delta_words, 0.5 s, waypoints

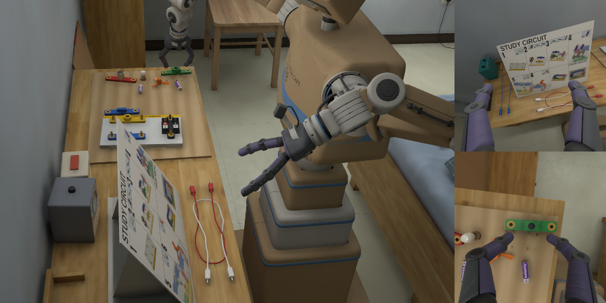R -134 957 1777, -7 96 29, 97 0 24, 56, tips 0 -37 146, 0 36 147. L 76 689 849, -81 58 -8, -1 13 99, 126, tips 0 75 146, 0 -74 147. Base. Camera 1016, 3 60 80, 100 -5 0

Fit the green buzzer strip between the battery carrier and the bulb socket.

R right 1 down 2 away 6 cw 1 open 1t500500500i500501500 L near 1 B500500500
